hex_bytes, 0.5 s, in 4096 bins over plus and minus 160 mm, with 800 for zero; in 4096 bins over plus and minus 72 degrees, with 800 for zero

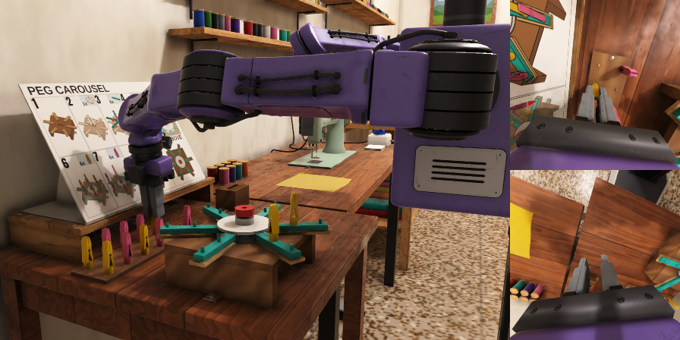R 126 130 1092, 0 100 0, 7 0 -100, 24. L -220 284 918, 5 99 11, 89 1 -45, 11. Base. Camera 346, 0 21 98, 100 1 0

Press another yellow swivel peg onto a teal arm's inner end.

800800800800800800BE987998E55A800800800FFF800800800
